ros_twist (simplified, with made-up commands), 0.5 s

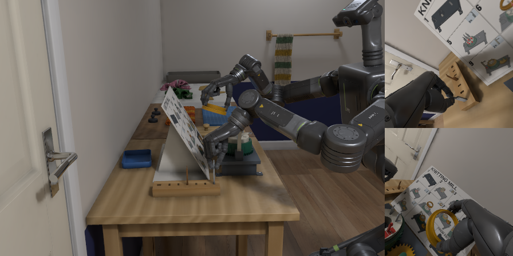R 597 -97 206, 28 21 -94, 87 35 34, 78, tips 15 1 124, 24 94 126, 6 95 125, -10 43 56, -22 42 51. L 607 260 91, 7 21 -97, -99 -12 -10, 0, tips 15 -40 124, 17 -54 126, 7 -45 63, -10 -42 56, -22 -41 51. Base. Camera 613 1304 498, 5 -96 -26, -100 -5 -2

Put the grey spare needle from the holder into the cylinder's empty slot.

right_twist: {linear: {x: 0.000, y: 0.000, z: 0.000}, angular: {x: 0.00, y: 0.00, z: 0.00}}
right_gripper: {position: 0.063}
right_thumb: {thumb_x: 0.000, thumb_y: 0.000, thumb_z: 0.000}
right_index: {index_x: 0.000, index_y: 0.000, index_z: 0.000}
right_middle: {middle_x: 0.000, middle_y: 0.000, middle_z: 0.000}
right_ring: {ring_x: 0.000, ring_y: 0.000, ring_z: 0.000}
right_little: {little_x: 0.000, little_y: 0.000, little_z: 0.000}
left_twist: {linear: {x: -0.071, y: -0.044, z: 0.109}, angular: {x: -0.03, y: 0.05, z: -0.31}}
left_gripper: {position: 0.000}
left_thumb: {thumb_x: 0.000, thumb_y: 0.000, thumb_z: 0.000}
left_index: {index_x: 0.000, index_y: 0.000, index_z: 0.000}
left_middle: {middle_x: 0.000, middle_y: 0.000, middle_z: 0.000}
left_ring: {ring_x: 0.000, ring_y: 0.000, ring_z: 0.000}
left_little: {little_x: 0.000, little_y: 0.000, little_z: 0.000}
cmd_vel: {linear: {x: 0.000, y: 0.000}, angular: {z: 0.000}}
